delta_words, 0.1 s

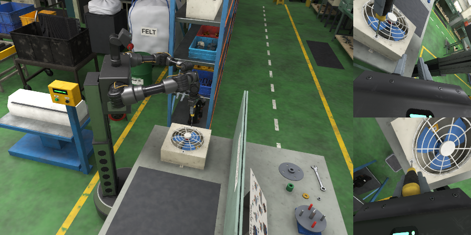R 163 1103 1567, 0 100 0, -40 0 -92, 29. L 66 1083 1702, -30 54 -79, -90 -43 4, 30. Base. Camera 1363, 2 60 80, 100 -4 0

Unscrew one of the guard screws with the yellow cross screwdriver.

R left 1 away 1 cw 31 close 29 L right 0 tipaway 0 B500500500
